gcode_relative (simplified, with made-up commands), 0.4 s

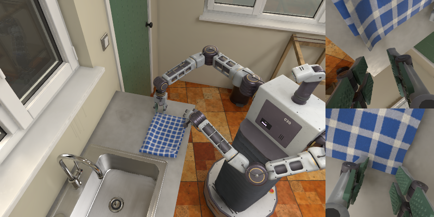R 459 -585 941, 4 5 -100, 68 -74 -1, 47. L 336 -424 976, -28 -66 -69, 63 -68 39, 36. Camera 974 276 2090, -35 -56 -75, -85 52 1

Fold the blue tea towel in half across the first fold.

T1 G91 G1 X-0.6 Y0.3 Z-12.8
T2 G91 G1 X-4.2 Y-12.1 Z-21.1 A0.3 B1.9 C-0.4 S35.7
